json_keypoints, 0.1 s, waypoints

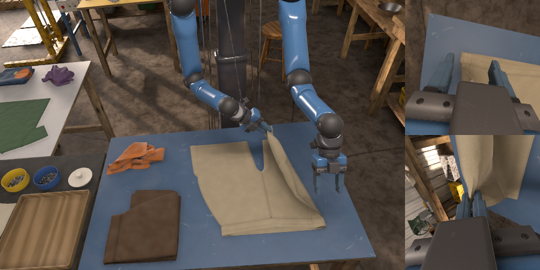R 392 90 994, 1 74 -67, -2 -67 -74, 8. L 743 214 1042, 48 -1 -88, -1 -100 0, 60. Base. Camera 1290 -164 1911, -70 -2 -71, 6 99 -8
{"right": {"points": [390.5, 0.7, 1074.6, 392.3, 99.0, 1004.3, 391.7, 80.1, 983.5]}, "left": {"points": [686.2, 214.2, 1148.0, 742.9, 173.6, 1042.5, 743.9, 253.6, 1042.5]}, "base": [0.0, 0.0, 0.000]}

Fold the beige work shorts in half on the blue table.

{"right": {"points": [385.2, 29.3, 1074.7, 384.5, 126.5, 1003.3, 384.4, 109.6, 984.6]}, "left": {"points": [671.3, 259.0, 1147.6, 730.1, 222.0, 1041.9, 726.5, 301.9, 1042.2]}, "base": [1.3, -7.9, -0.052]}
